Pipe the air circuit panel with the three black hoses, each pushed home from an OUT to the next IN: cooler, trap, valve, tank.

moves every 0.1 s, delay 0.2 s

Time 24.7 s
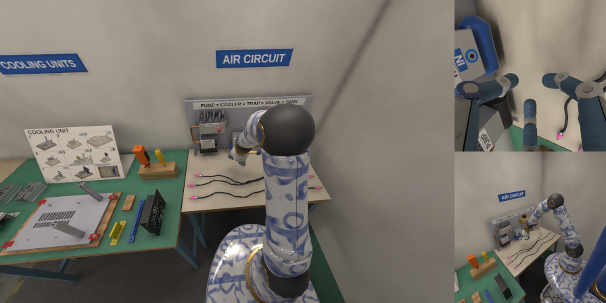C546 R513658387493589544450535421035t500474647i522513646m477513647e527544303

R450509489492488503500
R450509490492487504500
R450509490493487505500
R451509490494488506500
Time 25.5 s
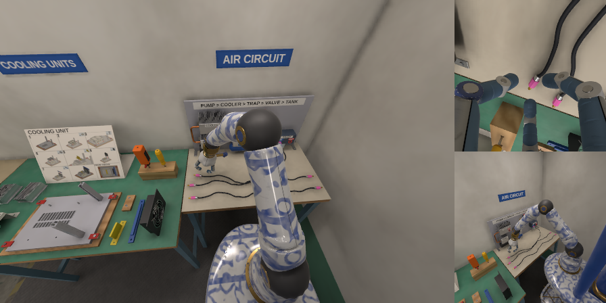C546 R469666377473595517481512402035t500474647i522513646m477513647e520554314

R493501498
Re497501499
hold
hold
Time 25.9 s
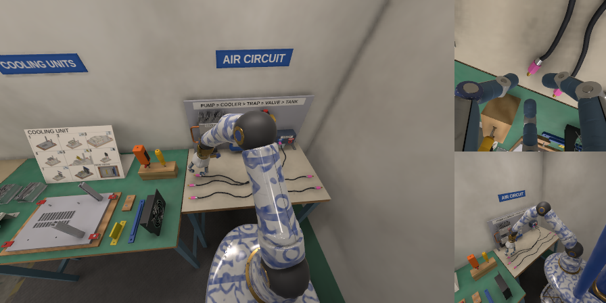C546 R462667375468594512488509401035t500474647i522513646m477513647e519556317

R499510500
R498521500499500500500
R498526500
R499527499t500503500i498499500m503498500
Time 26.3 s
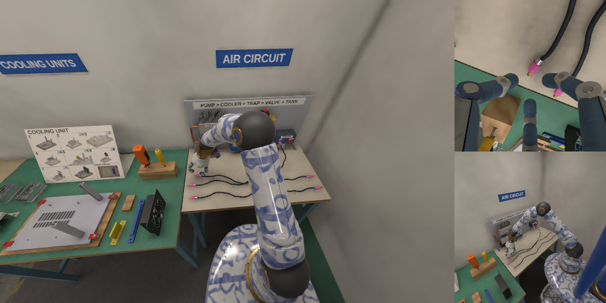C546 R461670375468594512488509401035t500474647i522513646m477513647e518558319

R500520499t500505500i496498500m505497500e500511511
R500512500t500505500m505497500e501507507
R500507500t500505500i497498501m505497500e500504504
Rt500505500i499499502m505497500e499503503
